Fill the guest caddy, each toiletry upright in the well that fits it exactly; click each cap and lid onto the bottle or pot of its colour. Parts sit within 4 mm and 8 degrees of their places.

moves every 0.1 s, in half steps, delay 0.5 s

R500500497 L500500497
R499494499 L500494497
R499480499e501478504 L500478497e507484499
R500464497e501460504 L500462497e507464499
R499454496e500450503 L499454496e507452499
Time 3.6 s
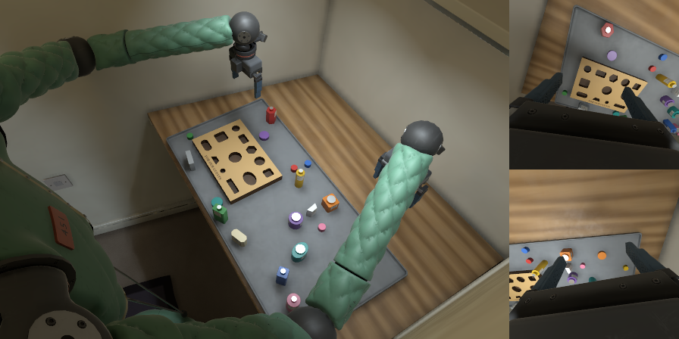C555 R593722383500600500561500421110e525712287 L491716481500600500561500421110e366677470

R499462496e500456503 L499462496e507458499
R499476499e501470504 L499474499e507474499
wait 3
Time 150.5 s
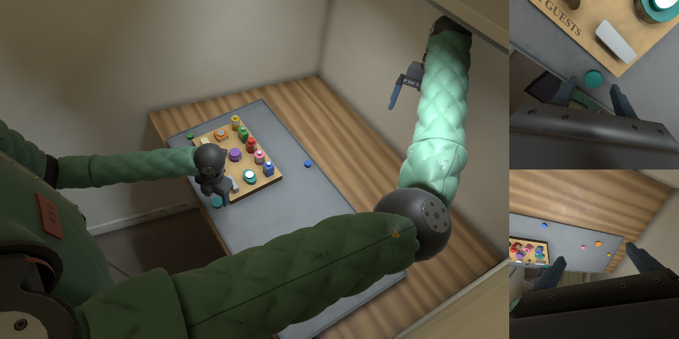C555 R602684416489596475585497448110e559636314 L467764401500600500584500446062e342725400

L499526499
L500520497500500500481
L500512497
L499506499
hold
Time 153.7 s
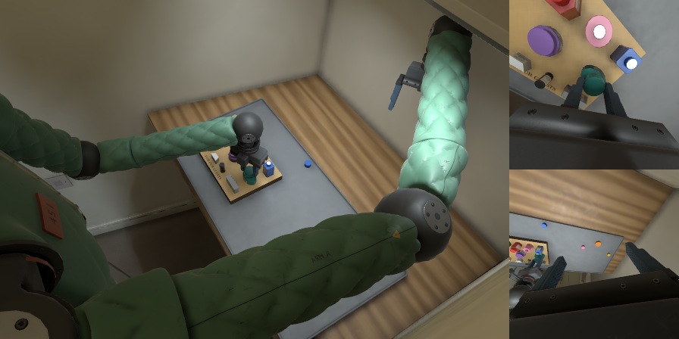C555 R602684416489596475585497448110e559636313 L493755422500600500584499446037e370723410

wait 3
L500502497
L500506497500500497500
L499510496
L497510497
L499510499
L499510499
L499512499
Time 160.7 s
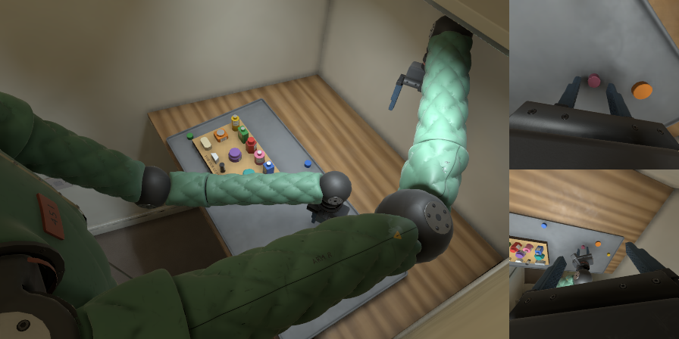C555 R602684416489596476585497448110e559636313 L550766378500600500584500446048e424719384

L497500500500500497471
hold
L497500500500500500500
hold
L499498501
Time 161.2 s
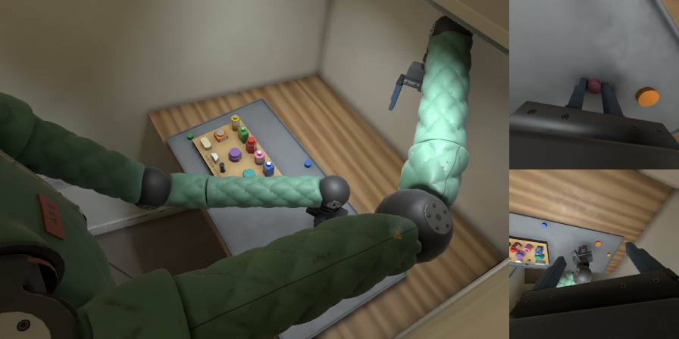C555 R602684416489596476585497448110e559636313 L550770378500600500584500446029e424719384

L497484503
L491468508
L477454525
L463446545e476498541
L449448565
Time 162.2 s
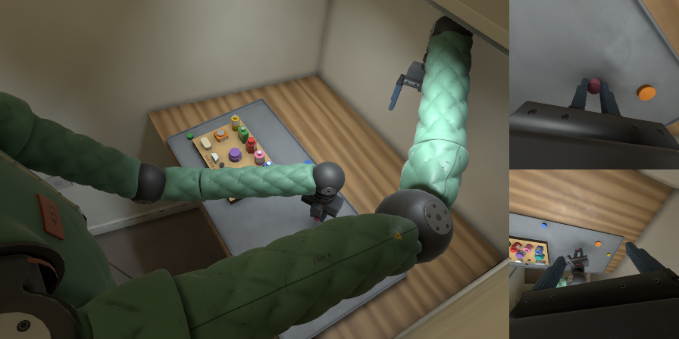C555 R602684416489596476585497448110e559636313 L545760385501600500584500446023e420720388

L430470589e444492558
L431472587
L430476589
L429480587
L433486583
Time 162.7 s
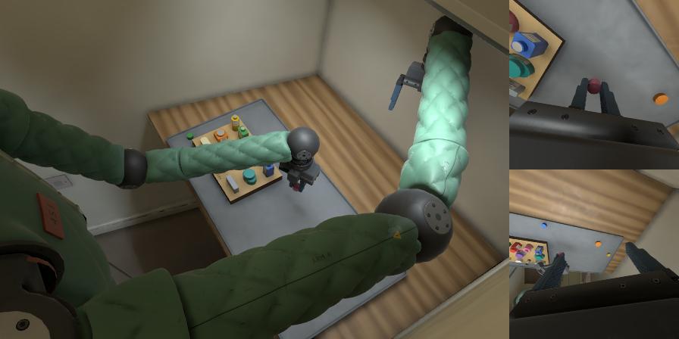C555 R602684416489596476585497448110e559636313 L530750404501600500584499446023e406721401

L439496577
L450512560
L464526544
L481532521
L493528507
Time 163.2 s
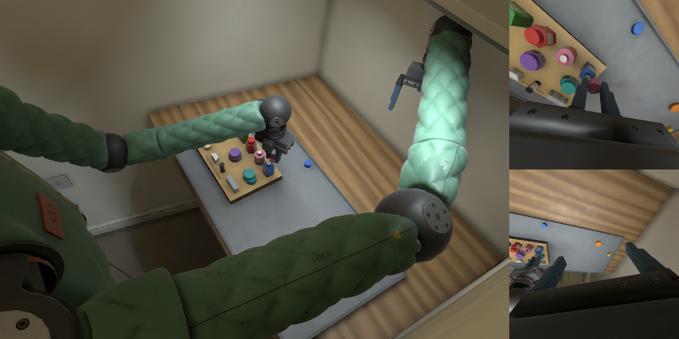C555 R602684416489596475585497448110e559636313 L511743429500600500584500446023e390719414

L497518497
hold
L500500497
hold
hold
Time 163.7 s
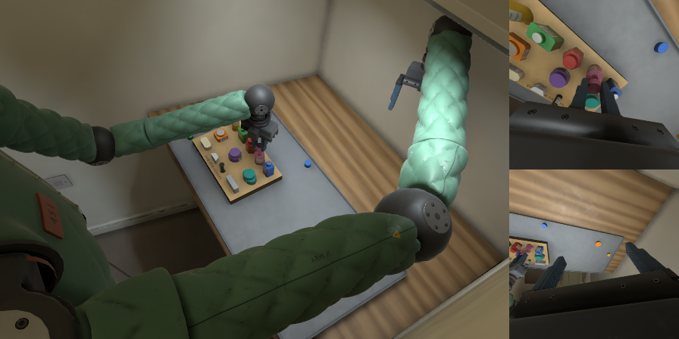C555 R602684416489596475585497448110e559636313 L501747441500600500584500446023e380717419

hold
L500500497
L501500496
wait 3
L499502499
L499506501
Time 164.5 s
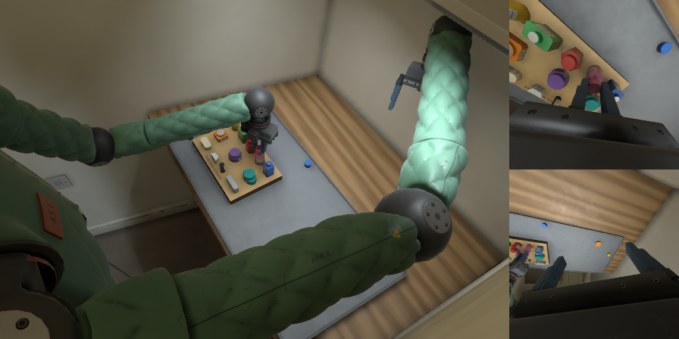C555 R602684416489596475585497448110e559636313 L501749440500600500584500446023e379718419

L499510501
L499510499
L499510496
L499510499
L499510499
L499510499
L499510499
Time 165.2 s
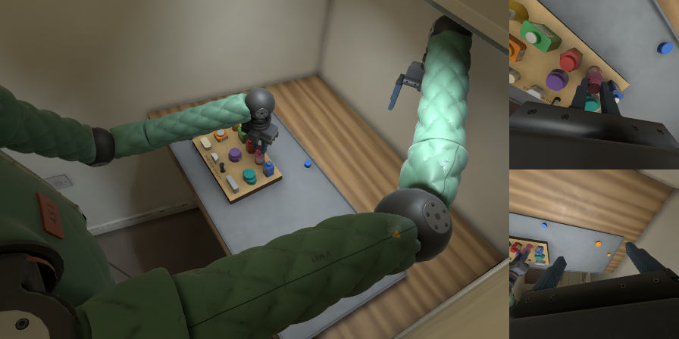C555 R602684416489596475585497448110e559636313 L502750441500600500584500446023e379718419

L499510499
L499510499
L499512499
L499514499
hold
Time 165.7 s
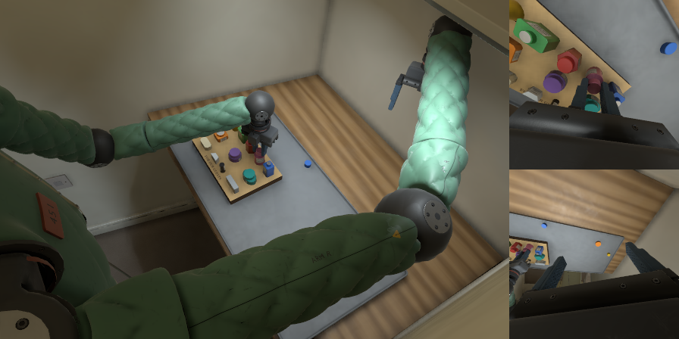C555 R602684416489596475585497448110e559636313 L502753440500600500584500446023e379718418

L499510499
L499504499
L499500499
L499494499
L499492499501500499500
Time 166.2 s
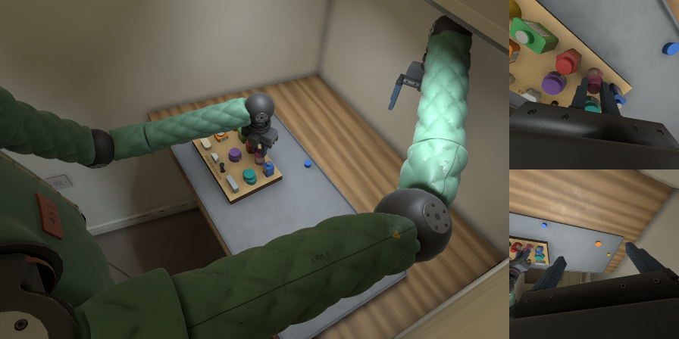C555 R602684416489596476585497448110e559636313 L502754441500600500584500446023e379718418

L499490499
hold
hold
hold
L499504499
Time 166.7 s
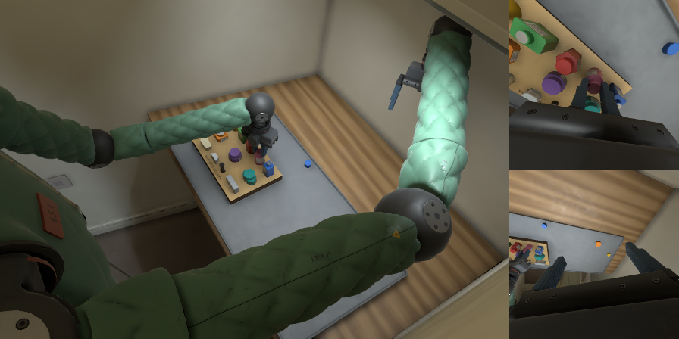C555 R602684416489596475585497448110e559636313 L502754441500600500584500446023e379718418

L499508499
L499508499
L499504499500500500515
hold
hold
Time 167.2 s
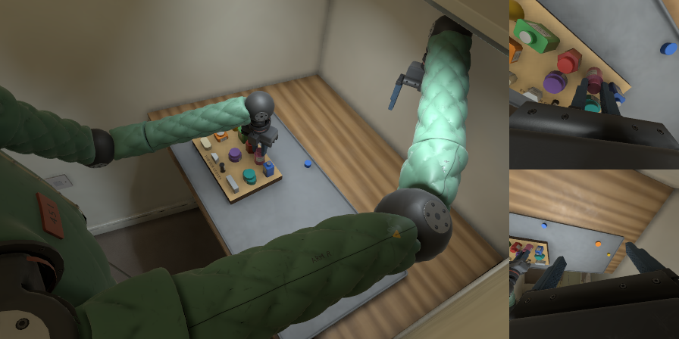C555 R602684416489596475585497448110e559636313 L502753441500600501584500446023e379718418

hold
L500496497
L503480497
L510464499500502500500e520488514
L528454500500504500500e539484520
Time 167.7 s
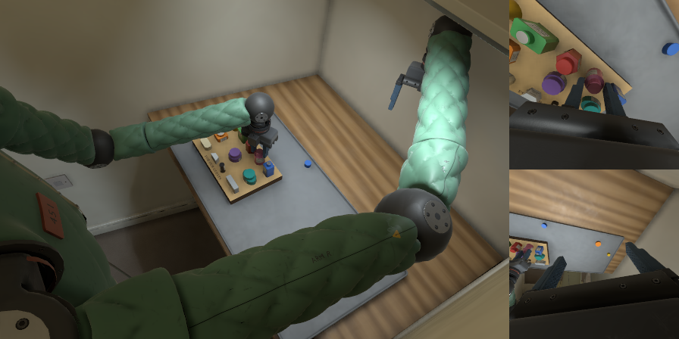C555 R602684416489596475585497448110e559636313 L502754441500600500584500446035e379718418

L551456498500506500510
L576476495500508500500
L593498495500512500500
L608516495500512500500
L606528497500512500500
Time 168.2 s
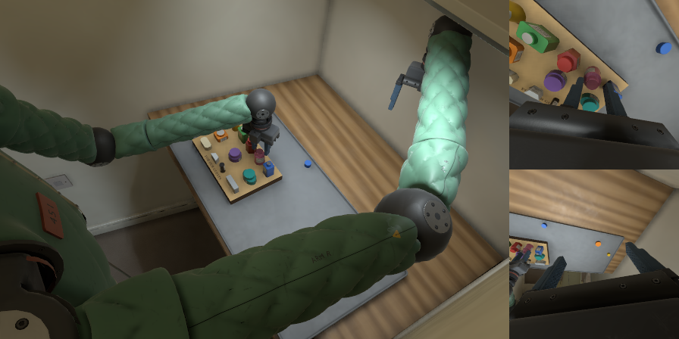C555 R602684416489596475585497448110e559636313 L503749441500600500584500445038e380718419

L600540497500512500500
L592552497501512499500
L572560496501510499500
L542558498
L516548499
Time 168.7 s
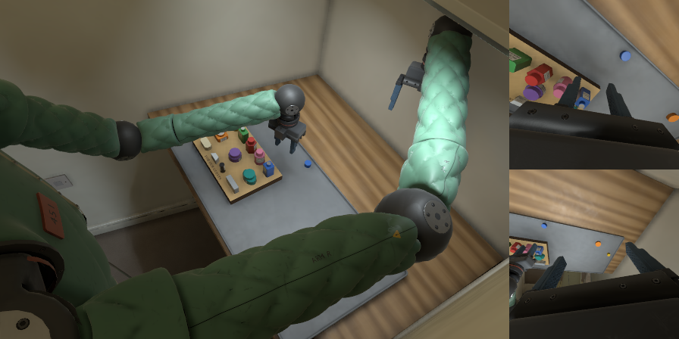C555 R602684416489596475585497448110e559636313 L526747440500600500579500438048e400713421

L504534499
L497520500
hold
hold
hold
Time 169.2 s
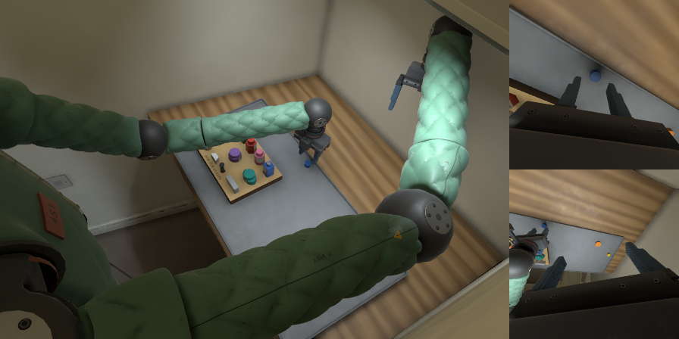C555 R602684416489596475585497448110e559636313 L543759440499600500574501432048e419707417

hold
hold
L497500500
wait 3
L497514500
L499526499499500499500
L499530499
L500522500500500500481
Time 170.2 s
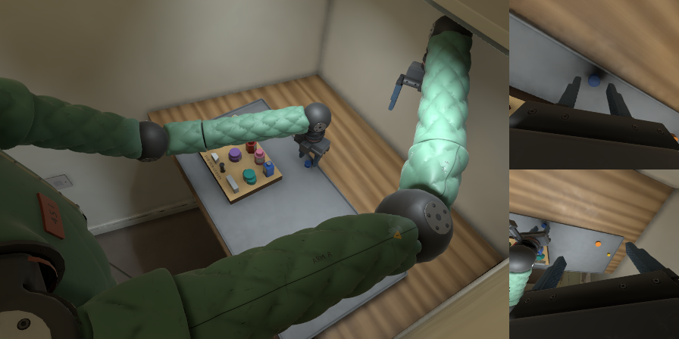C555 R602684416489596475585497448110e559636313 L544764440500600500574500433048e420708416

L499514499
L499506499
hold
L499500499500502500471
hold
hold
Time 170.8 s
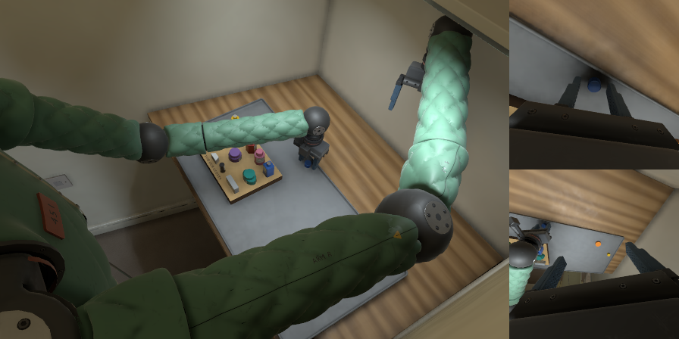C555 R602684416489596475585497448110e559636313 L544769440500600500574500433048e420708415

hold
L499496499
L496484499
L492468497
L476446493
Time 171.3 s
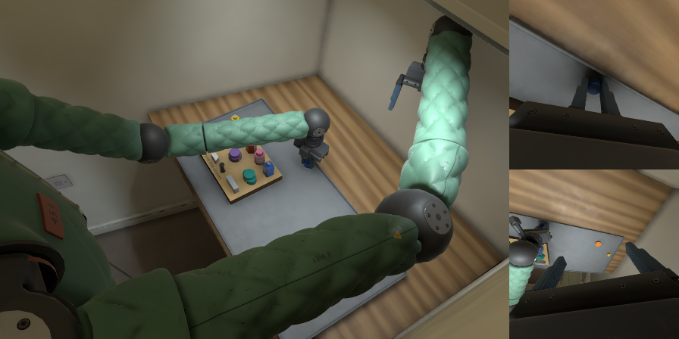C555 R602684416489596475585497448110e559636313 L544770440500600500573500432023e421708415

L458432485e462506518
L435430480e443512519
L421434474e433518515
L411440470e426520508
L408448470e426518505
L411458470e429516505
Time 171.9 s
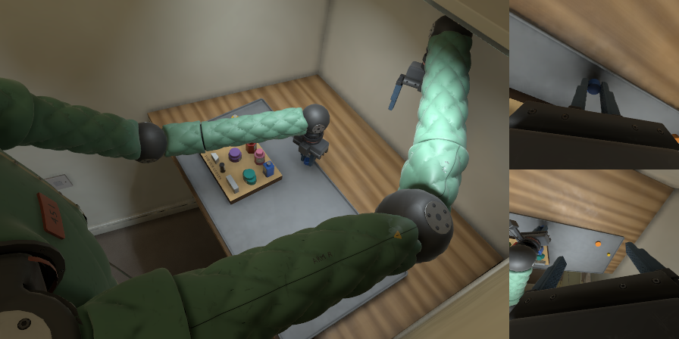C555 R602684416489596475585497448110e559636313 L543766439500600500573500432023e418709416

L421472471
L439492478
L456508484
L475522491
L490524496
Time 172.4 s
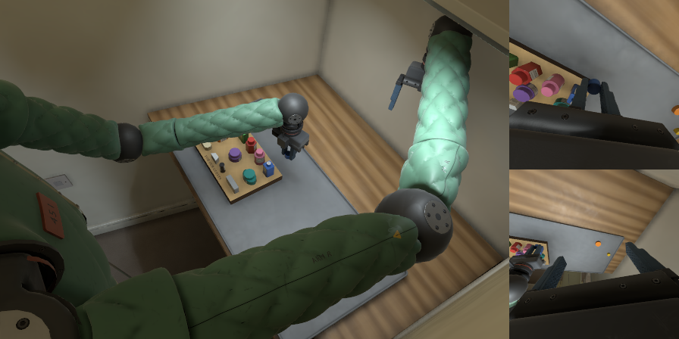C555 R602684416489596475585497448110e559636313 L525748433501600500573500432023e399714419

L497518497
hold
hold
hold
L499502499
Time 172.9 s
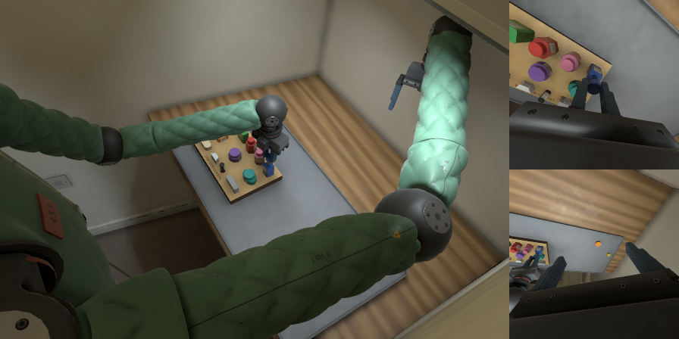C555 R602684416489596475585497448110e559636313 L509745428500600500573500432023e386717419

L500506497501498499500
L501510496
L500510497
L500510500
L500510500
L499510499
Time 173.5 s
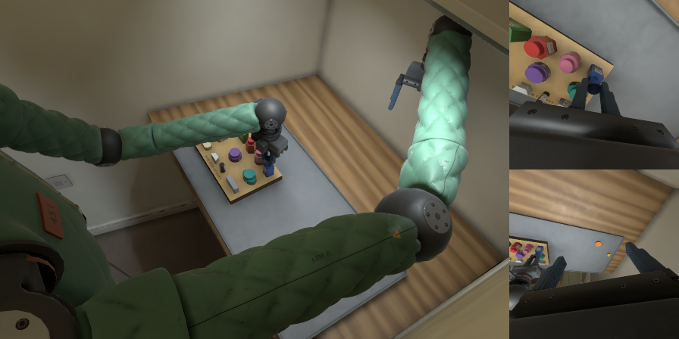C555 R602684416489596475585497448110e559636313 L509748428500600500573500432023e386717418

L499510499
L499510499
L499510499
L499510499
L499510499
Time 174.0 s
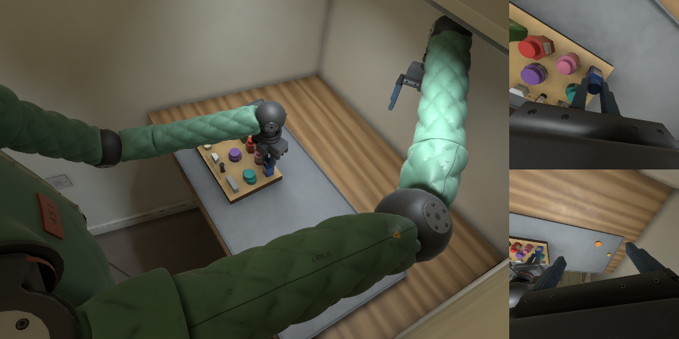C555 R602684416489596475585497448110e559636313 L509750428500600500574500433023e385718417

L499512499
hold
L499508499
L499504499
L499498499
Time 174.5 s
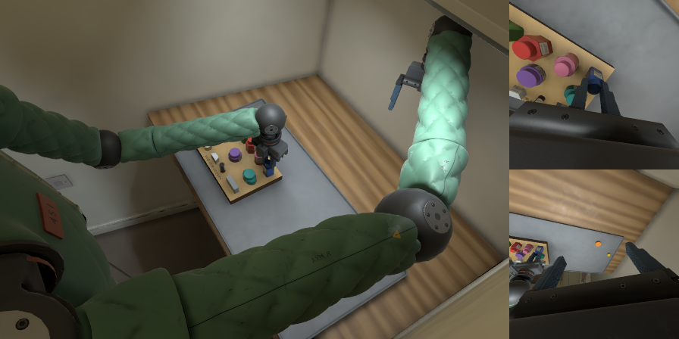C555 R602684416489596475585497448110e559636313 L509753428500600500574500433023e385718417

L499494499
L499490499
L499490499
L499492499
hold
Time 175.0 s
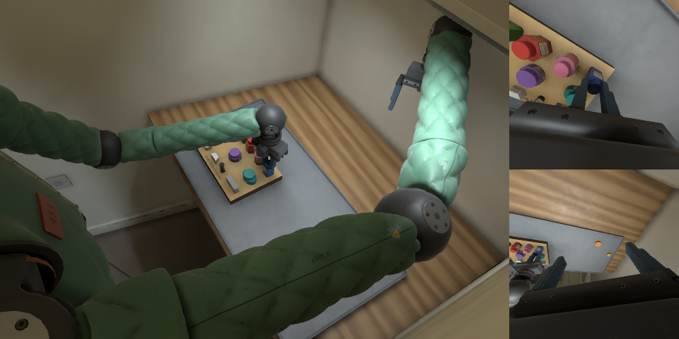C555 R602684416489596475585497448110e559636313 L509753428500600500574500433023e385718417

hold
hold
L499506499
L499510499
L499510499
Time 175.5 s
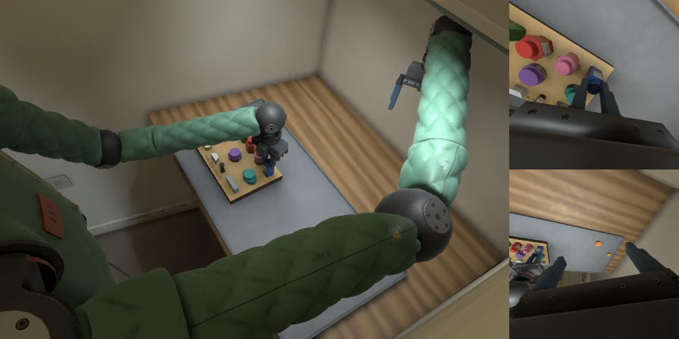C555 R602684416489596475585497448110e559636313 L509751428500600500574500433023e385718417

L499504499499500499515
hold
hold
hold
L500496500
L501480496
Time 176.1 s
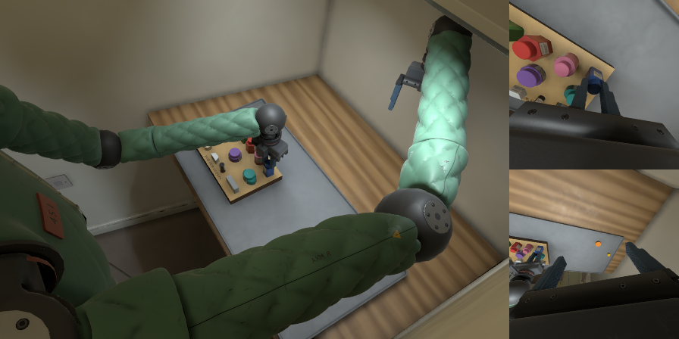C555 R602684416489596475585497448110e559636313 L509752428500600500574500433023e385718417

L506462492
L519450479
L534450464501500501524
L550462445
L563476433
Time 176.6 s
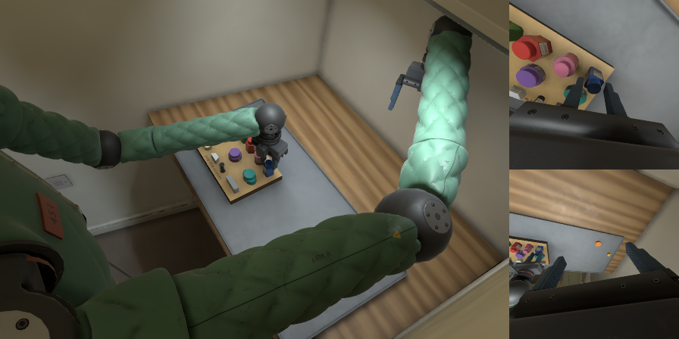C555 R602684416489596475585497448110e559636313 L509752428501600500574499433038e385718417

L571490424
L577500416
L580508416e582492458
L579514414
L578518420
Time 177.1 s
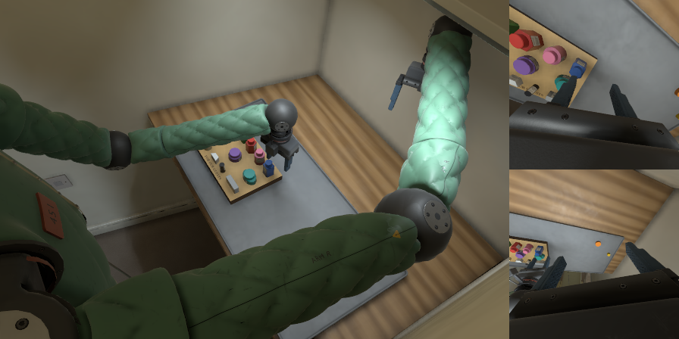C555 R602684416489596475585497448110e559636313 L518741420500600500574500433062e394717415

L578522417
L577524419
L577526419
L573530420
L574532421
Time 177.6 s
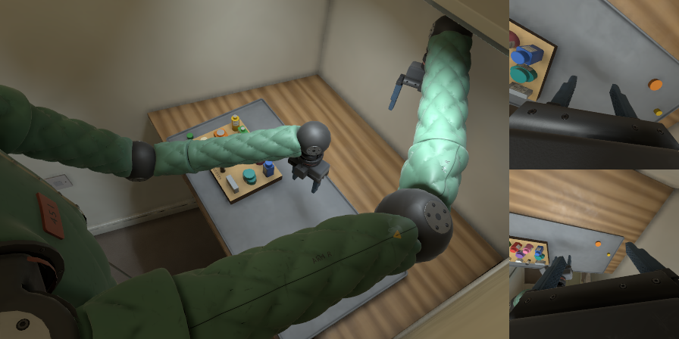C555 R602684416489596475585497448110e559636313 L538742399500600500574500433062e413717405

L570536426e570472451
L566542433
L551548450
L534550461
L513544482
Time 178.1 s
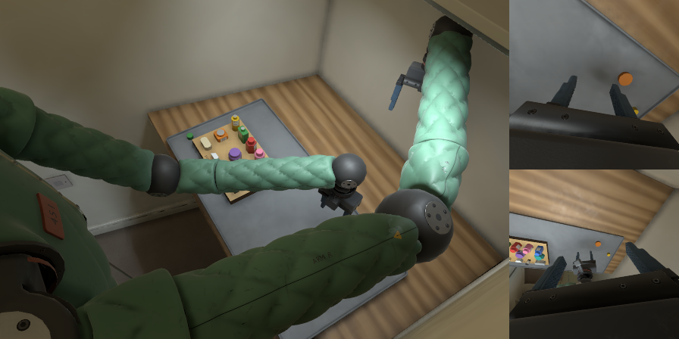C555 R602684416489596476585497448110e559636313 L558750378500600500574500433062e432713390

L503530494
L499518501
hold
hold
hold
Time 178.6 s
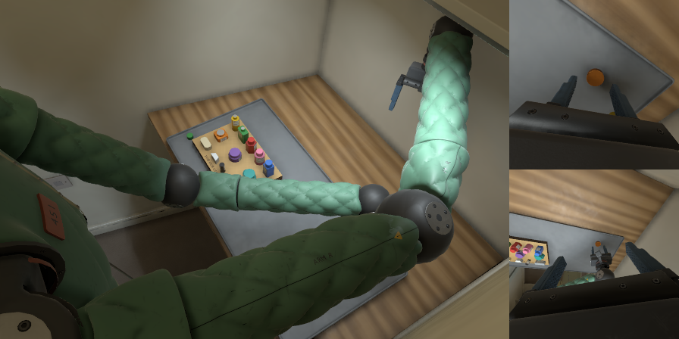C555 R602684416489596476585497448110e559636313 L571760365499600500574501433062e446708378

L493512501
L493524501499500499500
L493528501
L496522501500500500481
L497512500500500500500
L497506500
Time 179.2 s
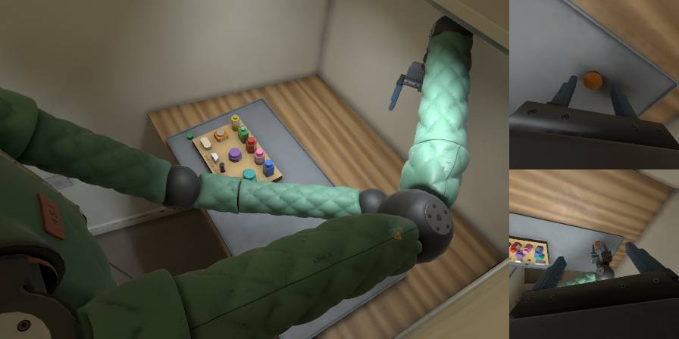C555 R602684416489596476585497448110e559636313 L572764364500600500574500433062e447707377

hold
hold
L497498500500500500460
L497498500500500500460
L497500500500500500490
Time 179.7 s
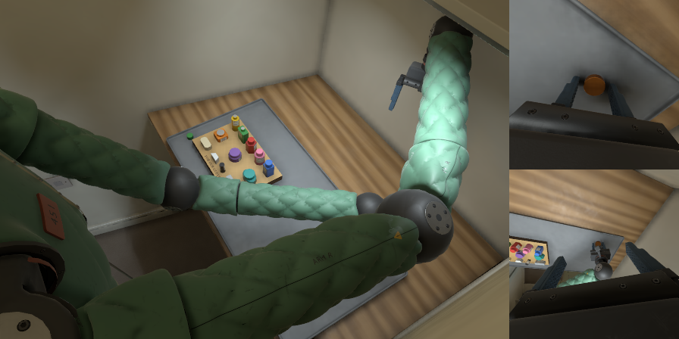C555 R602684416489596476585497448110e559636313 L572770364500600500574500433053e446708376

L497500500500500500490
L497496500500500500490
L497482503
L493466507
L477450520
L462440535
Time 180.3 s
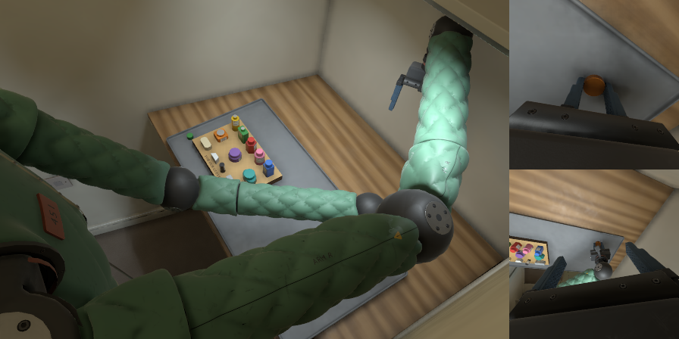C555 R602684416489596476585497448110e559636313 L571770364500600500574500433037e446708376

L443442553e456516552
L430446569500500500500
L422458577
L419464580
L414470581
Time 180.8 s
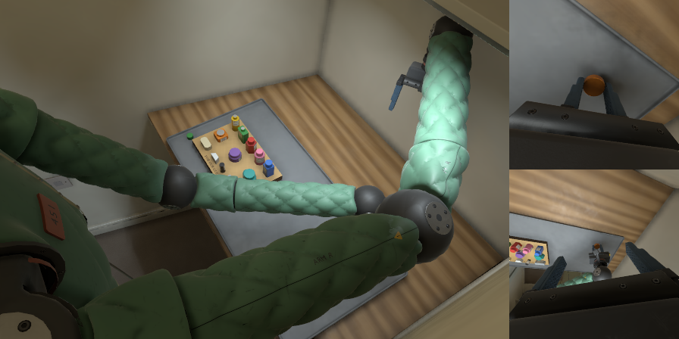C555 R602684416489596476585497448110e559636313 L569762367501600500574499433037e444709378

L416474580
L416480583e430508560
L416482583
L413484586
L413484583
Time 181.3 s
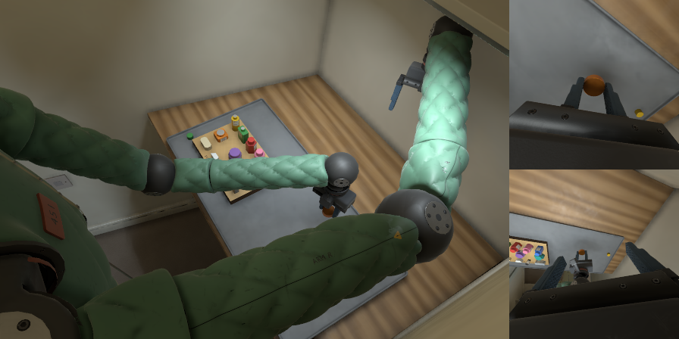C555 R602684416489596476585497448110e559636313 L551750385501600500574499433037e428715392

L414484581
L414488581
L417490581
L414492581
L413492583
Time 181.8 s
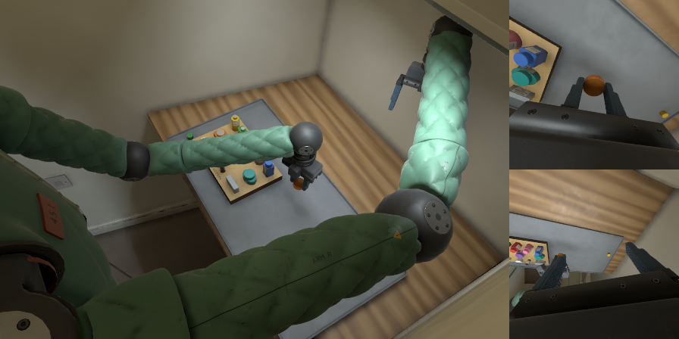C555 R602684416489596476585497448110e559636313 L530745406501600500574499433037e408718406

L413492583e423482547
L414496581
L417498581
L417502581
L417504581
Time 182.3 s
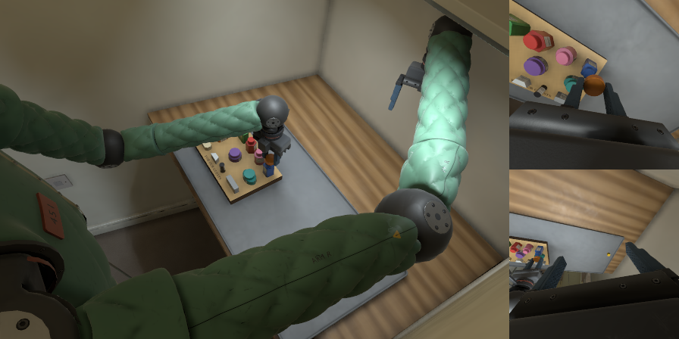C555 R602684416489596475585497448110e559636313 L510742425501600500574499433037e388718417

L417512578
L417518579
L427528569
L443534553
L460542536
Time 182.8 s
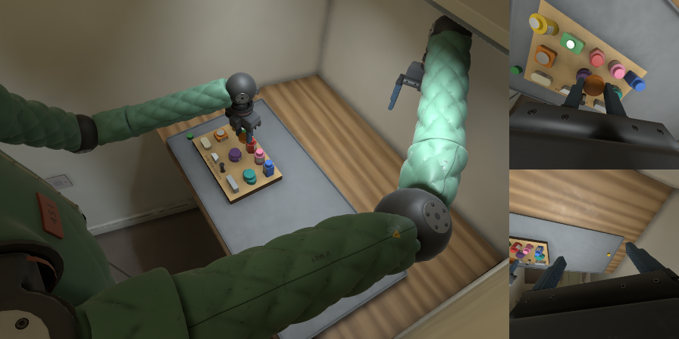C555 R602684416489596475585497448110e559636313 L487741448501600499574499433037e367713427

L473548524
L486544511
L494534503
L500518497
hold
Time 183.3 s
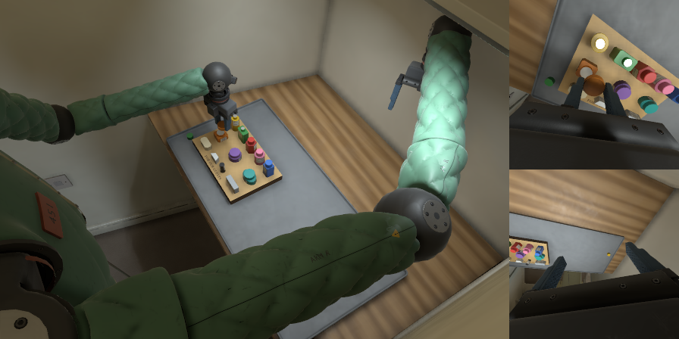C555 R602684416489596475585497448110e559636313 L469748466501600499574499433037e349708432

hold
hold
hold
hold
L501498496
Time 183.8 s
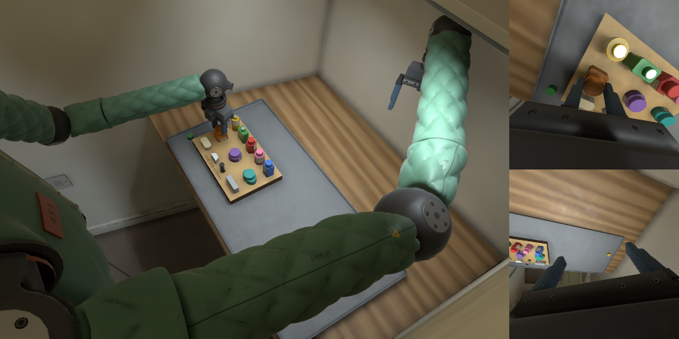C555 R602684417489596475585497448110e559636313 L466756468501600499574499433037e346708431

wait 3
L500500497
L500502497
L501504496
L501508496
L500510497
L499510499
L499510499501500499500
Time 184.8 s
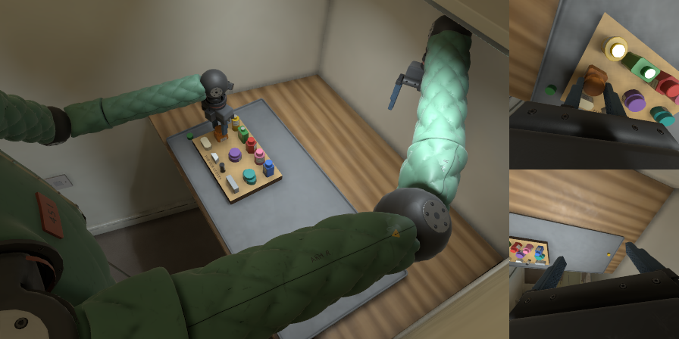C555 R602684416489596475585497448110e559636313 L467756468501600500574499433037e346708431

L500512497
L500512497
L500512497
L499516496
hold
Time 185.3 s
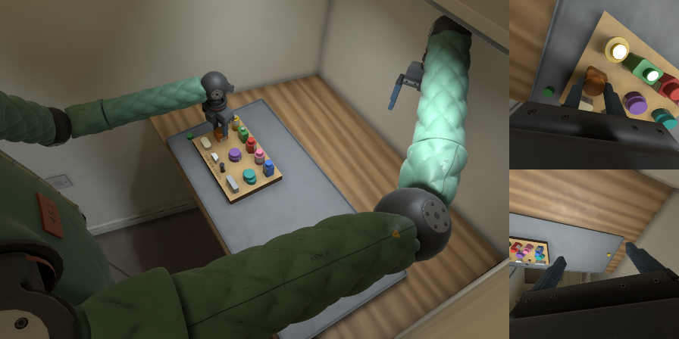C555 R602684416489596475585497448110e559636313 L467758468500600499574499433037e346709431

L500514497
L500510497
L500506497
L500500497
L500496497
L500492497
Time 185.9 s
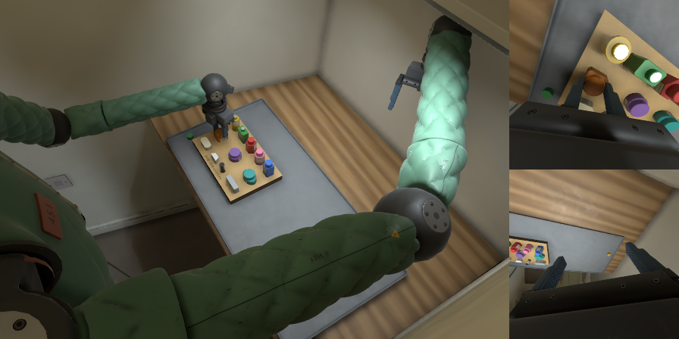C555 R602684416489596475585497448110e559636314 L467760468501600500574499433037e346709430

L499490496
L499492496
hold
L500498497
hold
hold
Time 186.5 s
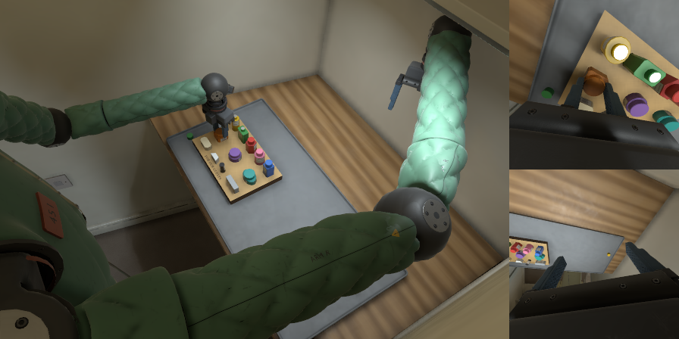C555 R602684417489596475585497448110e559636313 L467759468501600500574499433037e346709430

L500504497
L500508497
L500508497
L500504497500500500515
hold
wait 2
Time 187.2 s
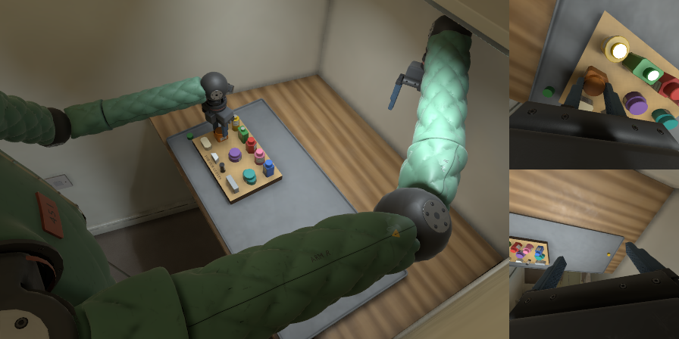C555 R602684417489596475585497448110e559636313 L467758468501600500574499433037e346709430

L499496499
L496482499501498501500
L490468499501494501500
L477462500500486500500
L463470503499478501500
